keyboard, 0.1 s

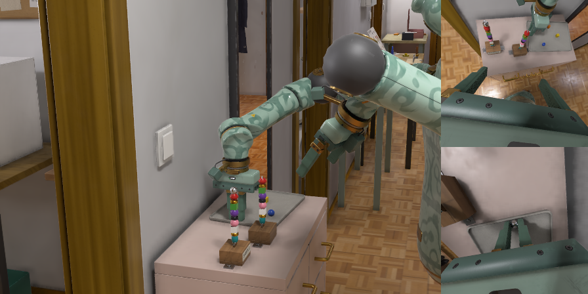R 28 597 1534, 0 100 0, -90 0 43, 16. L 199 394 1303, -43 83 37, 66 0 75, 110. Camera 617, -1 26 97, 100 2 0

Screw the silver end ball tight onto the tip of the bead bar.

R> r1 x6
